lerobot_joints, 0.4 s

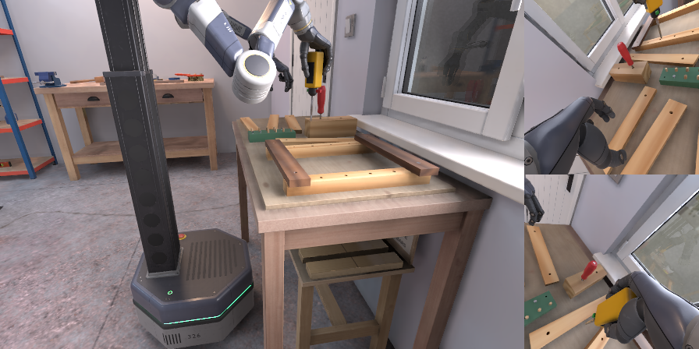R joints 36 48 -58 114 39 -94 22, 472 -97 1021, 1 4 -100, 91 41 3, 36, tips 4 16 123, 22 65 125, 4 70 126, -12 73 122, -27 65 109. L joints 76 99 -117 108 99 -25 -11, 441 276 938, 0 0 -100, -82 57 0, 60, tips 15 -9 125, 23 -84 126, 6 -84 125, -10 -40 66, -22 -39 59. Torso joints 613. Base. Camera 167 -1022 1065, 13 91 -39, 99 -15 -2
{"right_j1.pos": 36.4, "right_j2.pos": 48.4, "right_j3.pos": -57.6, "right_j4.pos": 114.0, "right_j5.pos": 39.1, "right_j6.pos": -93.6, "right_j7.pos": 22.2, "right_grip.pos": 38, "right_thumb_x.pos": 3.7, "right_thumb_y.pos": 16.2, "right_thumb_z.pos": 123.1, "right_index_x.pos": 21.7, "right_index_y.pos": 65.2, "right_index_z.pos": 125.2, "right_middle_x.pos": 4.0, "right_middle_y.pos": 69.9, "right_middle_z.pos": 125.8, "right_ring_x.pos": -12.4, "right_ring_y.pos": 72.9, "right_ring_z.pos": 121.9, "right_little_x.pos": -27.5, "right_little_y.pos": 65.1, "right_little_z.pos": 109.2, "left_j1.pos": 75.6, "left_j2.pos": 99.4, "left_j3.pos": -117.2, "left_j4.pos": 107.8, "left_j5.pos": 98.5, "left_j6.pos": -24.8, "left_j7.pos": -11.1, "left_grip.pos": 63, "left_thumb_x.pos": 15.2, "left_thumb_y.pos": -8.9, "left_thumb_z.pos": 124.6, "left_index_x.pos": 23.2, "left_index_y.pos": -84.5, "left_index_z.pos": 125.8, "left_middle_x.pos": 6.4, "left_middle_y.pos": -84.4, "left_middle_z.pos": 125.4, "left_ring_x.pos": -9.8, "left_ring_y.pos": -40.4, "left_ring_z.pos": 66.2, "left_little_x.pos": -21.7, "left_little_y.pos": -39.5, "left_little_z.pos": 59.1, "t1.pos": 612.6, "forward.pos": 0.0, "left.pos": 0.0, "turn_left.pos": 0.0}

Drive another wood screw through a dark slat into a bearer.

{"right_j1.pos": 20.0, "right_j2.pos": 49.7, "right_j3.pos": -61.4, "right_j4.pos": 116.8, "right_j5.pos": 30.2, "right_j6.pos": -99.1, "right_j7.pos": 39.3, "right_grip.pos": 22, "right_thumb_x.pos": 5.5, "right_thumb_y.pos": 35.2, "right_thumb_z.pos": 120.3, "right_index_x.pos": 21.1, "right_index_y.pos": 55.6, "right_index_z.pos": 122.3, "right_middle_x.pos": 3.8, "right_middle_y.pos": 62.7, "right_middle_z.pos": 122.9, "right_ring_x.pos": -12.0, "right_ring_y.pos": 70.2, "right_ring_z.pos": 121.4, "right_little_x.pos": -27.4, "right_little_y.pos": 65.3, "right_little_z.pos": 109.2, "left_j1.pos": 75.6, "left_j2.pos": 99.3, "left_j3.pos": -117.3, "left_j4.pos": 107.8, "left_j5.pos": 98.5, "left_j6.pos": -24.7, "left_j7.pos": -11.1, "left_grip.pos": 63, "left_thumb_x.pos": 15.3, "left_thumb_y.pos": -9.0, "left_thumb_z.pos": 124.6, "left_index_x.pos": 23.2, "left_index_y.pos": -84.6, "left_index_z.pos": 125.8, "left_middle_x.pos": 6.3, "left_middle_y.pos": -84.6, "left_middle_z.pos": 125.4, "left_ring_x.pos": -9.8, "left_ring_y.pos": -40.4, "left_ring_z.pos": 66.4, "left_little_x.pos": -21.5, "left_little_y.pos": -39.5, "left_little_z.pos": 59.2, "t1.pos": 613.2, "forward.pos": 0.0, "left.pos": 0.0, "turn_left.pos": 0.0}
